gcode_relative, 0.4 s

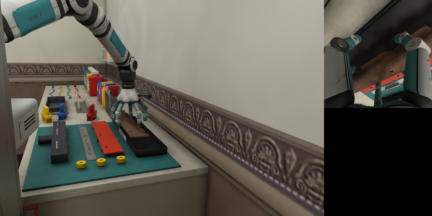R 627 -361 83, 1 -4 -100, -21 98 -4, 129, tips 0 -72 147, 68 -24 147, 42 59 146, -42 59 146, -69 -24 147. Camera -502 -309 411, 96 -17 -23, -17 -99 3

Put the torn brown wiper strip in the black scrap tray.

G91 G1 X7.0 Y-37.1 Z-10.0 A-0.2 B0.0 C0.0 S114.5
M100 (index) -0.3 1.3 0.0
M100 (ring) 0.0 -0.9 1.0
M100 (little) -0.5 1.1 -0.1
